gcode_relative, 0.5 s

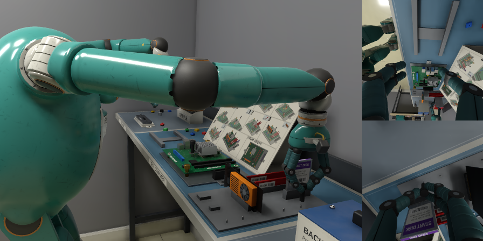R 555 -447 918, 1 0 -100, -94 34 -1, 7, tips 0 -12 145, 12 12 146, -12 12 146. L 407 166 1013, 0 -38 -93, 100 0 0, 68, tips 0 43 145, 12 -42 147, -12 -42 147. Base. Camera 45 -966 1223, 35 91 -23, 94 -35 2

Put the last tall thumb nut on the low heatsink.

T1 G91 G1 X-10.3 Y17.4 Z61.7 A0.1 B0.4 C7.6 S0.0
T2 G91 G1 X0.0 Y0.0 Z0.0 A0.0 B0.0 C0.0 S68.2
